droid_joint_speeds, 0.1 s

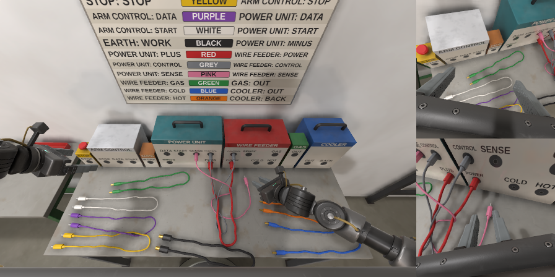R joints 8 45 -51 112 -6 -38 47, 457 -210 116, 64 36 -68, 49 -87 0, 26. L joints 3 76 -4 127 -62 -15 91, 440 415 315, 50 -28 -82, -48 -88 0, 110. Torso joints 930. Base. Head 0 51. Camera 126 0 820, 62 0 -78, 0 -100 0

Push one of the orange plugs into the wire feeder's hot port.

[0.07, 0.31, -0.03, -0.18, -0.30, 0.87, -0.17, 0.76, 0.03, -0.01, -0.02, 0.00, -0.02, 0.00, 0.00, 0.00, 0.000, 0.000, 0.000, 0.00, 0.00, 0.00]
